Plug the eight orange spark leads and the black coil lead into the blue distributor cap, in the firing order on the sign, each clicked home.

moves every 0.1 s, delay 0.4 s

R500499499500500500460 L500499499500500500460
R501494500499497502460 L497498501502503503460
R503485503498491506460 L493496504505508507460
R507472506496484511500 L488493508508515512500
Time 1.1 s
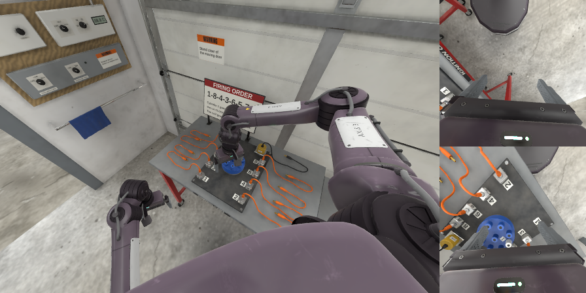C550 R510649349500600500408500462110e575551328 L431665302500600500408500462110e454623216 E478549

R511460509495477516460 L485489512512522516460
R514452509497472519460 L483486514513527518460
R515449509499471520460 L483485515512529518460
R515449509502471522465e525489481 L482483515511531516468
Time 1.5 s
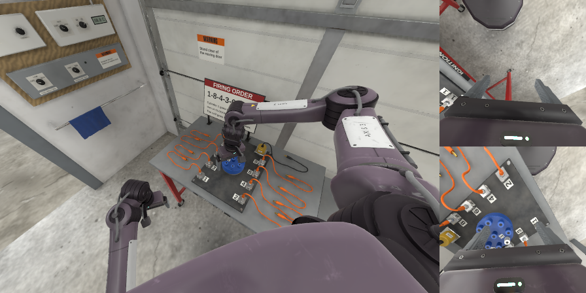C550 R512644350494600497412493453095e579550327 L429664303493600505405494470091e450623214 E478549

R515449509505473523500e522491481 L482482515509532515500
R515449508507475524500e521492482 L482479514508533513500
R516449506509476525500e516496484 L481475512505535510500
R515454505511479523500 L482470509502532506500
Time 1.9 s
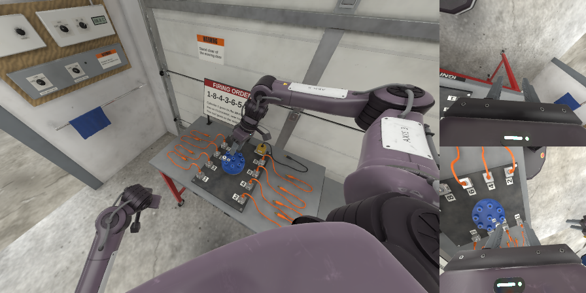C550 R518623355468594485444469423037e594545319 L422658310473591530405470508034e425620207 E478549

R513461503511483520500 L483470505500527502500e493497515
R511465503511486518500 L484470502498524499500e475485522
R512462502512486518500 L481465499496523495500e458468525
R515456501514485519500e504491494 L477456495494521490500e448450522
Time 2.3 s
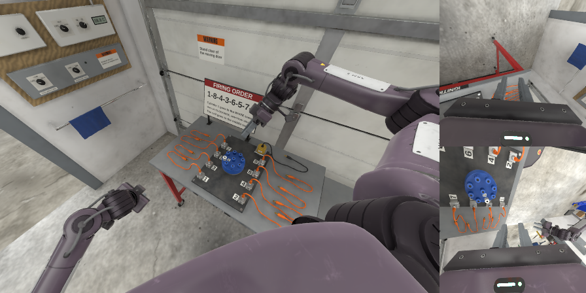C550 R526599360440577479494469405024e606542309 L413646317482583553431451553023e407611205 E478549

R515460499512488516500e501487496 L476449489494518486500e448437513
R512470498508492510500e499488499 L477445486494514482500e456432503
R507483497504496505500e497491502 L479444484496510479500e468436496
R503494498 L480444483497507477500e478442493
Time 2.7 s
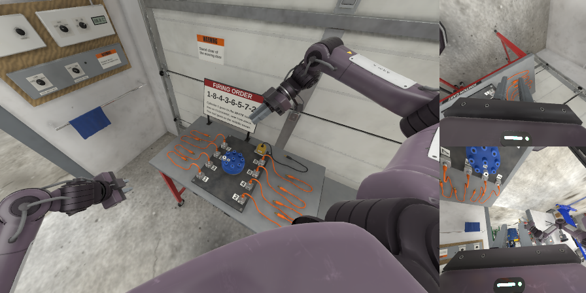C550 R532581361425562476522490403024e609540304 L405630317507585552451458576023e390597213 E478549

L482449484499505479500e486453494
L485458486500503483500e492465496
L489464488500503484500e496471498
L491467488500502486500e497474499
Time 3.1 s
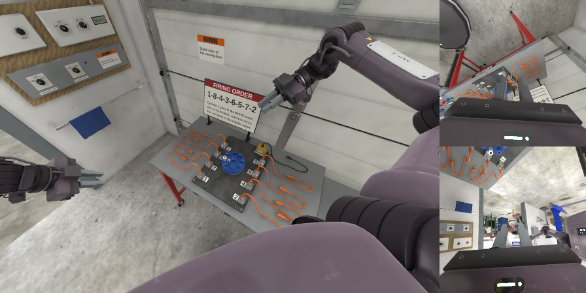C550 R536573361421555475530500405024e610537303 L397609312536583543455475586023e377575212 E478549

L492472489500501489500e498477499
R500499498 L494477490500501491500e500478499
L494478491500501492500e499479501
L494478491499501492500e500479504
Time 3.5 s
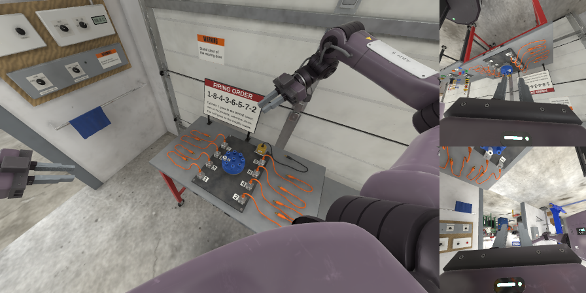C550 R536573361421556475530500405024e609536304 L391591306559570540455487588023e373557209 E478549

L494479491499500492500e502478503
L494479491498500493500e501477503
L496485492498500496500e501482502
L499493496
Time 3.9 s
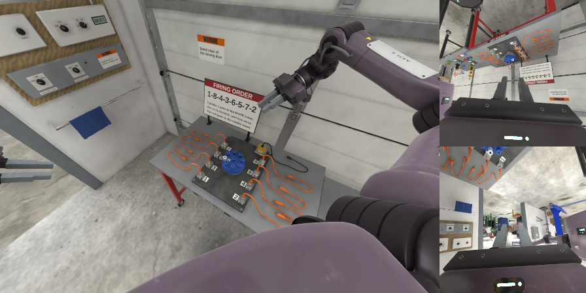C550 R536573361421556475530500405024e610537304 L388580302569561539455494589023e373547207 E478549

hold
L501500499500500500500
hold
hold
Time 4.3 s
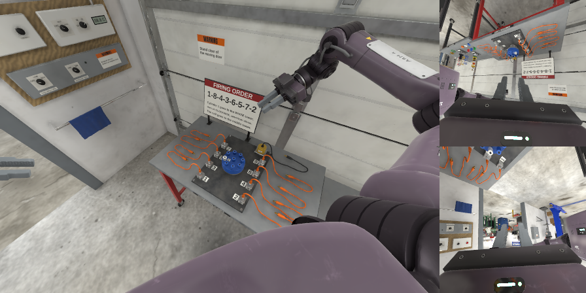C550 R536573361421556475530500405024e610536304 L386573299573556538454500589023e373538207 E478549

hold
R501499498
R501499497 L501499497
R501499497
hold
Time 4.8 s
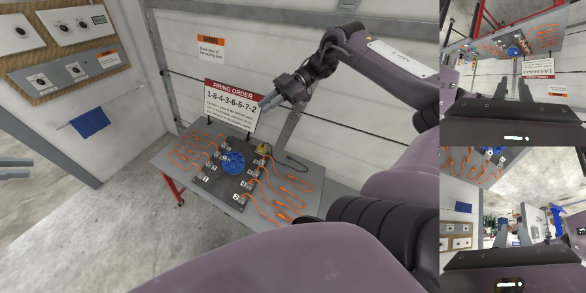C550 R536573361421556475530500405024e610537304 L386573299574556538454500589023e373538207 E478549

hold
hold
B501501497
B504504490
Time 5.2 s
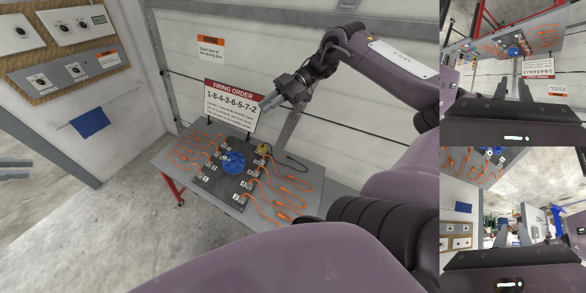C550 R536573361421556475530500404024e610537303 L386573299574556538454500589023e373538206 E478549

B507509480
B511513470
B515516460
B518520452
B520523445
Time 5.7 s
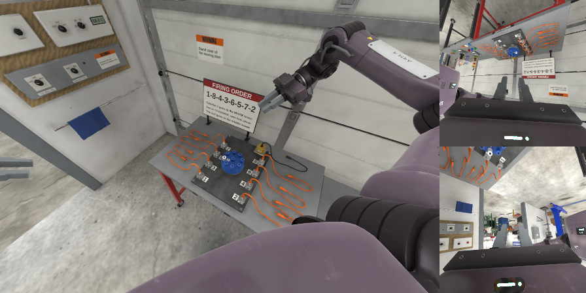C550 R536573361421556475530500405024e609537304 L386573299573556538454500589023e373538207 E478549

B523525438
B526527432
B528528427
B529530424
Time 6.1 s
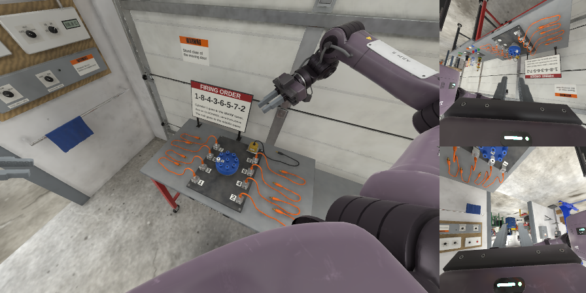C550 R536573361421556475530500405024e609537302 L385573299574556538454500589023e371538211 E478549

B529530423
B529530423
B529530423
B528530425
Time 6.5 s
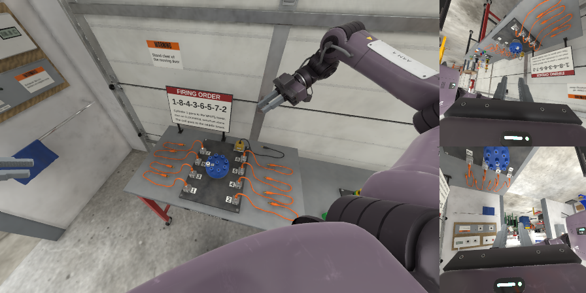C550 R536573361421556475530500404024e610537302 L386573299574556538454500589023e371538212 E478549

B527529428
B525527433
B523524439
B520521446
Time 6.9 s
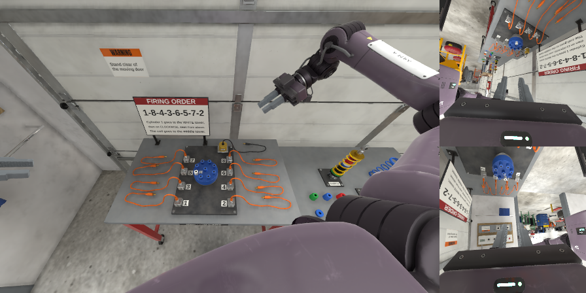C550 R536573361421556475530500404024e610537304 L386573299574556538454500589023e374538207 E478549

B517519454
B514516462
B510512471
B507507481
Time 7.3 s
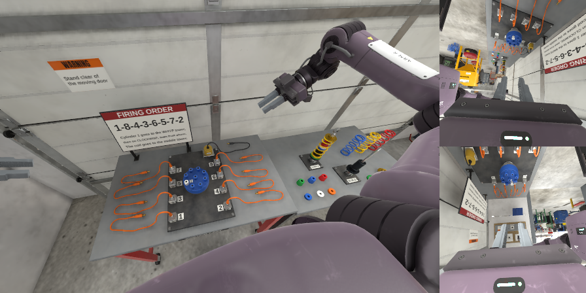C550 R536573361421556475530500404024e610537303 L386573299574556538454500589023e374538207 E478549

B503503491
hold
hold
hold
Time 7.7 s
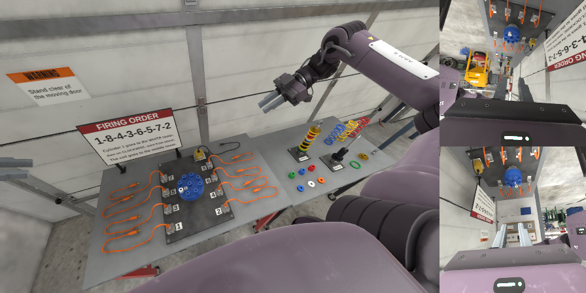C550 R536573361421556475530500404024e611537303 L386573299574556538454500589023e374538206 E478549

hold
hold
E504499
E523493
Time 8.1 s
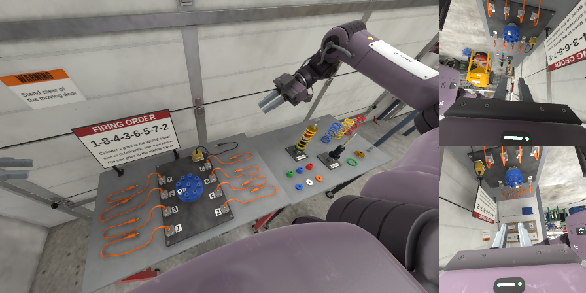C550 R536573361421556475530500405024e610537303 L386573299574556538454500589023e373538206 E478549

E551485
E574478
E578477
E560483
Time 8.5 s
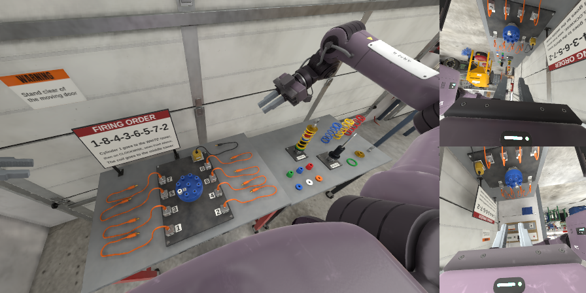C550 R536573361421556475529500404024e610537303 L386573299574556538454500589023e373538207 E478549

hold
hold
hold
hold
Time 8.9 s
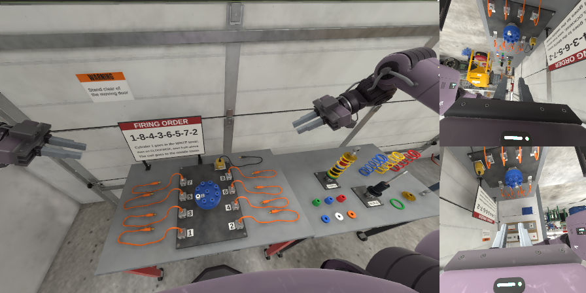C545 R573574343417556500500500400024e626538266 L411574329582556514483500599023e371540244 E495544

hold
hold
hold
R500500498 L500500498
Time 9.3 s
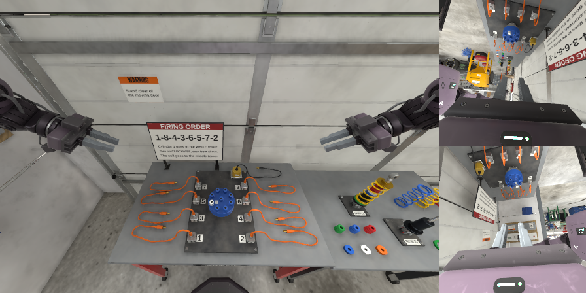C543 R581575337417556507492500400024e628539256 L419575335582556508491500600023e373540254 E500543

R500503498e499503503 L500503498e501503503
R500507499e499507503 L500507499e501507503
R500510499e499510503 L500510499e501510503
R500513499e499513503 L500513499e501513503
R500517499e499517503 L500518498e501517503
R500520498e499520503 L501520498e501521503
R500523498e499521502 L501523499e501522503
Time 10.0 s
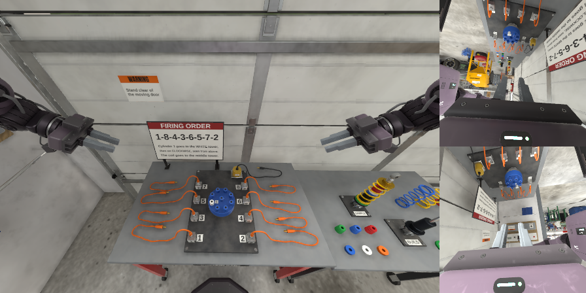C543 R581575337417556507492500400024e628539256 L419575335582556508491500600023e373540254 E500543

R500526499e500523502 L500526499e501522502
R499526499e500523502 L500525498e501522502
R499524498e499522502 L500523498e501522503
R500521498e499521503 L500522499e501522503
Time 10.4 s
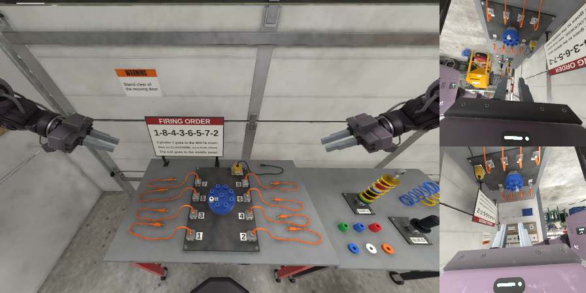C543 R581575337417556507492500400024e628539256 L419575335582556508491500600023e373540254 E500543

R500520499e499521503 L500521499e501521503
R500520499e499521503 L500520498e501521503
R500522499e499521503 L500522498e501521503
R500521498e499520503 L500521499e501520503
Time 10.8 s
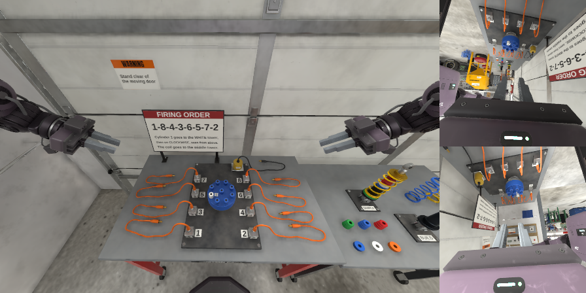C543 R581576337417556506492500400024e629540255 L419576335582556508491500600023e373542254 E500543

R500518498e499519503 L500519499e501519503
R500520499e499519503 L500520498e501519503
R500520499e499518503 L500520498e501519502
R500519498e499519502 L500518499e501519503
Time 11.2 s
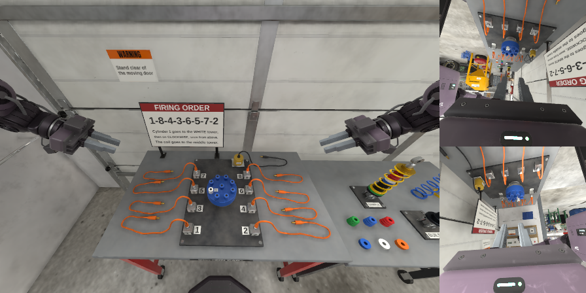C543 R581576337417556507492500400024e628539256 L419576335582556508491500600023e373540254 E500543

R500519498e499520503 L500519499e501520503
R500519499e499519503 L501520499e501520503
R500520499e499519503 L501521499e501520503
R500520499e499519502 L500519499e501519503
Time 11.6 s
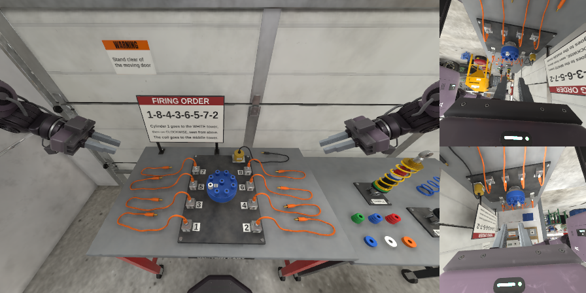C543 R581577337417556507492500400024e628539256 L419577335582556508491500600023e373540254 E500543

R500520499e499520502 L500519498e501519502
R499520499e499521503 L500520498e501521502
R500523498e499522503 L500522499e501522503
R500522498e499521502 L500522499e501521503
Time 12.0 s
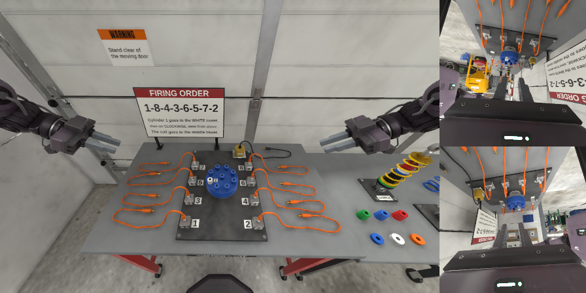C543 R581576337417556507492500400024e628540256 L419577335582556508491500600023e373542254 E500543

R500521499e499521502 L500522499e501521503
R500521499e499521503 L500522499e501521503
R500521499e499521503 L500521499e501521502
R500520499e499520503 L500519499e501520502
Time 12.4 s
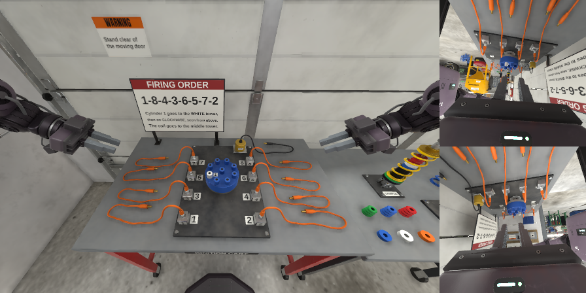C543 R581576337417556506492500400024e628540256 L419576335582556508491500600023e373541254 E500543

R500521499e499521502 L500521498e501521502
R500521499e499521502 L500521499e501522503
R500521499e499521502 L500521499e501521503
R499518499e499520503 L500519499e501520503
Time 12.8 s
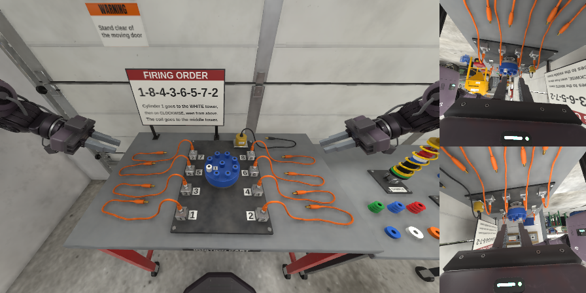C543 R581576337417556507492500400024e628539256 L419577336582556508491500600023e373540254 E500543

R500515498e499519503 L500515499e501519503
R500512498e499515503 L500512499e501515503
R500508499e499509503 L501508499e501509503
R500505499e499504503 L501505499e501504502
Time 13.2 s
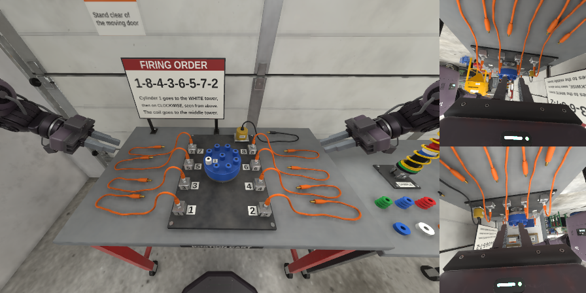C543 R581576337417556507492500400024e628540256 L419576335582556508491500600023e373541254 E500543

hold
hold
hold
hold
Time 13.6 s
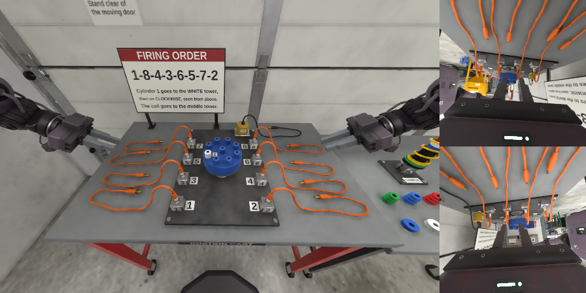C543 R581574337417556507492500400024e628539256 L419575336582556508491500600023e373540255 E500543

R498510493500501500500 L503509497
R497521487501502500500 L508520494
R496530479501504500500 L513529491
R495534476500506500500 L516534491
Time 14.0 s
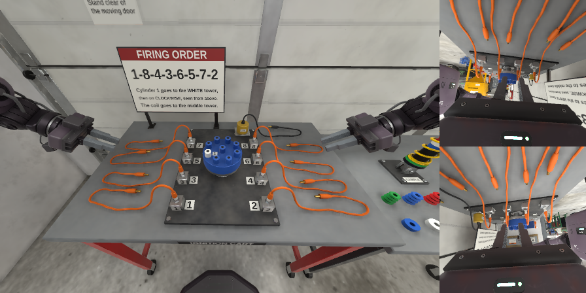C543 R581574337417556507492500400024e628539256 L419575336582556508491500600023e373540255 E500543

R495529480 L513529493
R497520487 L508520495
R498510493 L503510498
R499503497 L501503499
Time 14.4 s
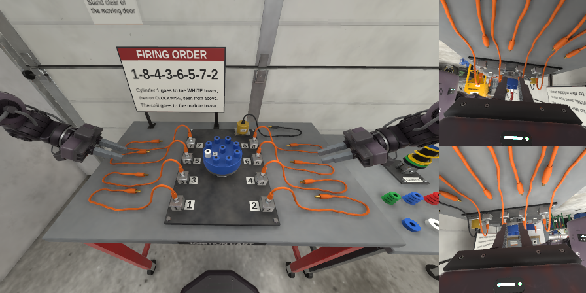C543 R579587329418556512486500401024e632548243 L424587333582556508491500600023e371545250 E500543

R500500499500501500500
hold
hold
hold
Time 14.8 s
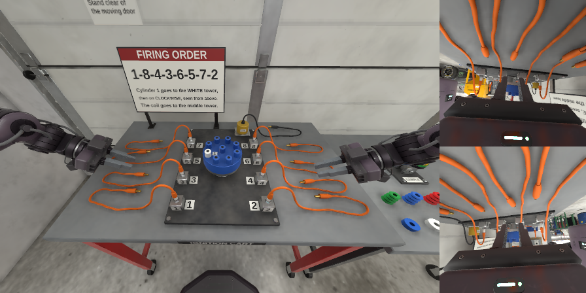C543 R579592326418556512485500401024e632550239 L427592332583556508491500600023e371546248 E500543

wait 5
R500507499500500500507
R499514500
R499516501
R499517501
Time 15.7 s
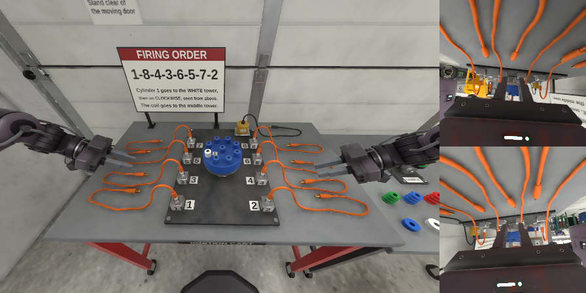C543 R579592326418556513484500401024e632551239 L426592332582556508491500600023e371546248 E500543

R499518500
R499517500
R500515500
R500513499
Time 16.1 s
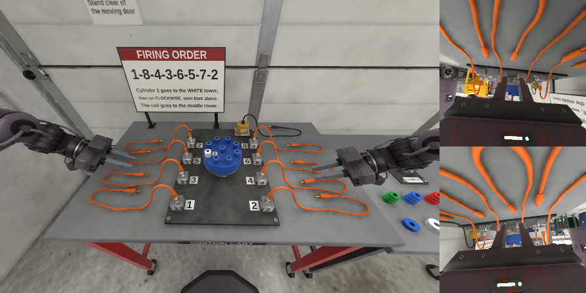C543 R578597326418556513484500401031e632551239 L426592332582556508491500600023e371546248 E500543

R500508499
hold
hold
L499500500
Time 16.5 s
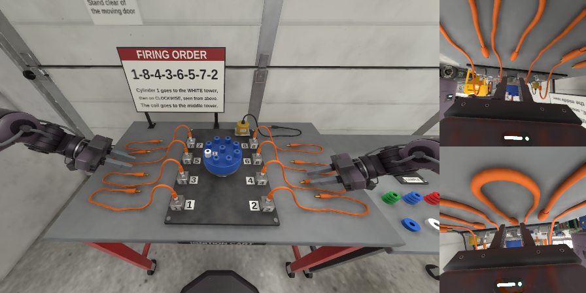C543 R578605327418556513484500401031e632551240 L427592332582556508491500600023e371546248 E500543

hold
hold
R500500499500500499470
hold
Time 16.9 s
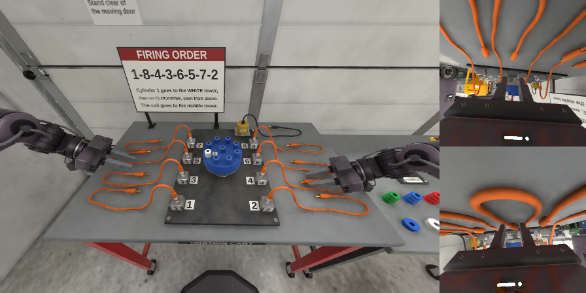C543 R578607327418556513484500401031e632551241 L426592332582556508491500600023e371546248 E500543

R500500499500500500500
hold
hold
hold
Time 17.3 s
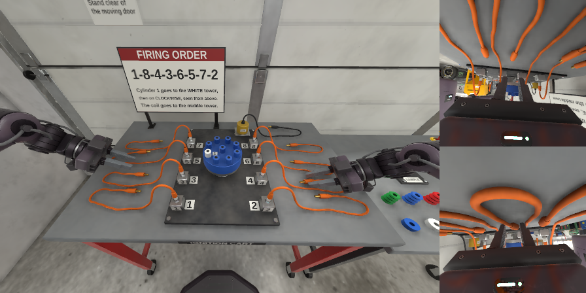C543 R578607327418556513484500401031e632551241 L426592332582556508491500600023e371546249 E500543

hold
hold
R500498499
R499488499
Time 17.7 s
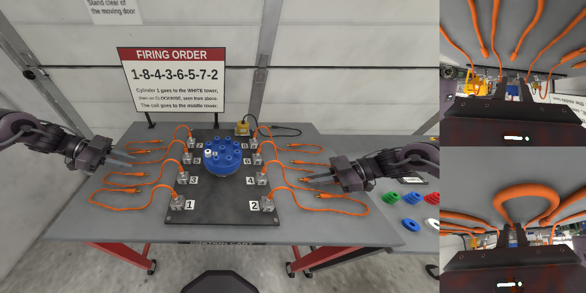C543 R578607327418556513484500401013e632551241 L426592332582556508491500600023e371546248 E500543

R498474499 L500499499
R495459498502499500500
R492447496505497500500
R487444494513491498500
R482447493521485496500
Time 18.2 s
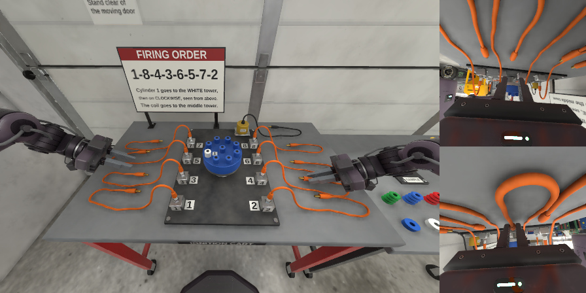C543 R578604327418556513484500401013e632551240 L426592332582556508491500600023e371546248 E500543

R478453492527481495500
R476459492529480494500
R474464491530481491500
R472467490531483487500
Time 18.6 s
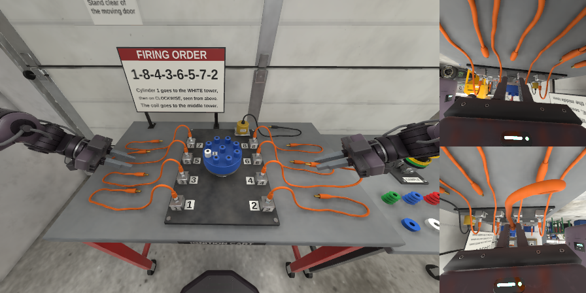C543 R573581325418556514494515401013e632550238 L426592332582556508491500600023e371546248 E500543

R470471490530486484500
R469475490528488481500
R467478490527487478500e497478514
R466481490525486477500e495469518
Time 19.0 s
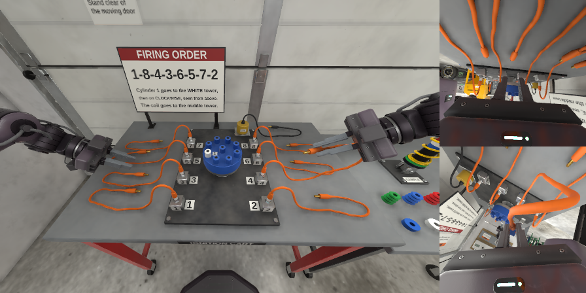C543 R562564321422560516526555420013e632549239 L426592332582556508491500600023e371546248 E500543

R463483489525485475500
R462487489522485475500
R462490490520484474500
R461493491518483473500e469442527
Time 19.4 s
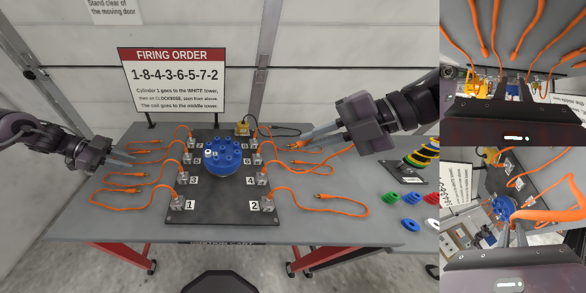C543 R548554317437572530558569456013e631544243 L426593332582556508491500600023e371547249 E500543

R459498492516483472500e456437526
R456503492514486471500e442436526
R454512494510491475500e430442525
R454521499507496481500e425450515
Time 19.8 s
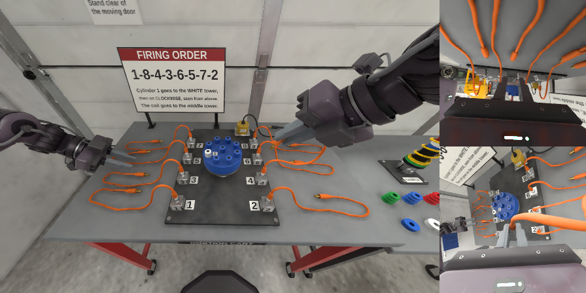C543 R531548313460581543588547495013e625524254 L426593332582556508491500600023e371546249 E500543

R465529515504499489500e440471515
R478533531e461494524
R488528545e477507529
R492520554e482511528
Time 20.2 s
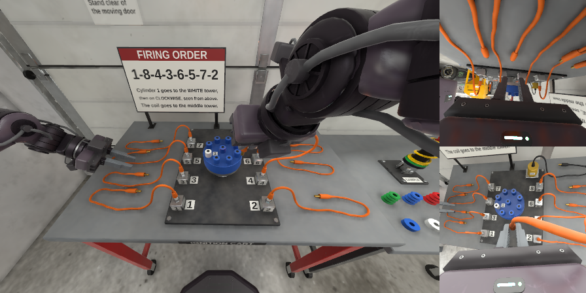C543 R512552311485583553598507517013e600496265 L426593332583556508491500600023e371546249 E500543

R492513555e483512525
R492508552 L500499498
R495505541
R498503527
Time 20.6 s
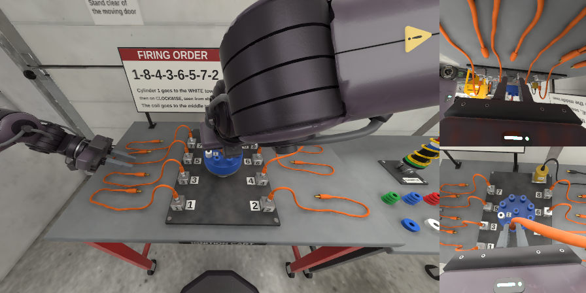C543 R502565326491583555598500517013e580490274 L427593332582556508491500600023e371546248 E500543

R500500513
R502499503
R502499500
hold
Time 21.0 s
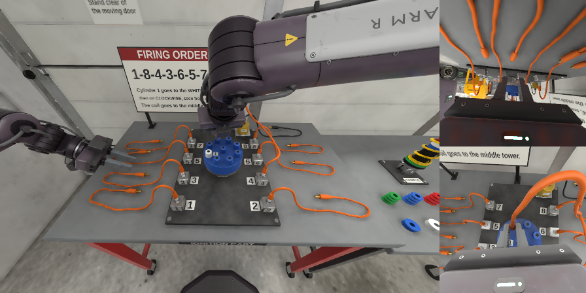C543 R498568347490583555598500518013e574494283 L427593332583556508491500600023e371546248 E500543

R501500499
hold
hold
hold
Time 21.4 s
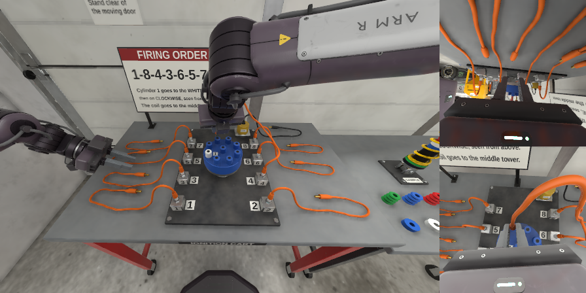C543 R498568349490583555598500518013e573495284 L427593332583556508491500600023e371546248 E500543

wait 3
R502499499
hold
hold
R501499499
L501500499500501500504
